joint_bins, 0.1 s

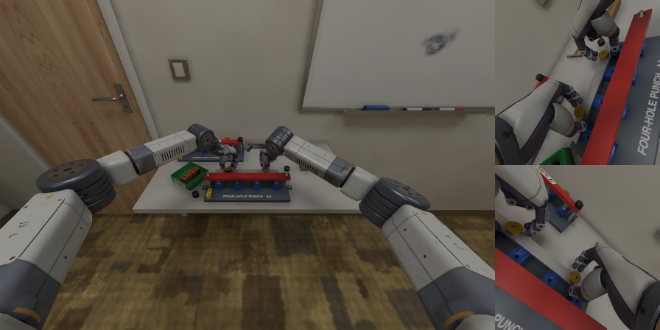R joints 74 20 -71 72 46 -70 44, 715 -75 58, 0 -1 -100, 99 12 0, 35, tips 15 22 124, 24 71 125, 7 72 125, -10 41 65, -22 39 58. L joints 84 25 -88 65 84 -50 1, 714 83 57, 0 1 -100, -77 63 0, 35, tips 15 -22 125, 24 -72 125, 7 -71 126, -10 -40 65, -22 -39 59. Torso joints 560. Base. Head 0 38. Camera 136 0 528, 79 0 -62, 0 -100 0

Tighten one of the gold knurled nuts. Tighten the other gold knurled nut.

128 129 132 121 150 136 85 92 128 128 128 128 128 128 128 128 128 128 128 128 128 128 128 130 126 123 134 105 120 174 92 128 128 128 128 128 128 128 128 128 128 128 128 128 128 128 128 128 128 128 128 128
